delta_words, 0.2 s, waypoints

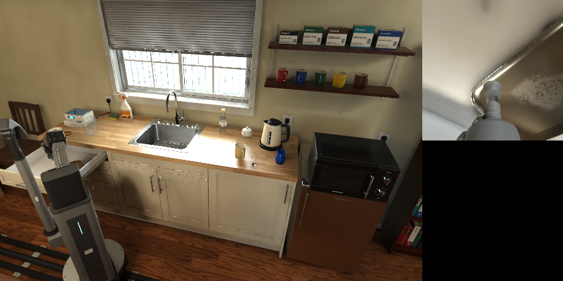R -1263 1189 1741, -21 94 27, 96 15 25, 40. Base. Camera 1288, 0 51 86, 100 1 0

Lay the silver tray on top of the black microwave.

R right 12 down 6 near 6 tipaway 1 tipright 1 B500500500
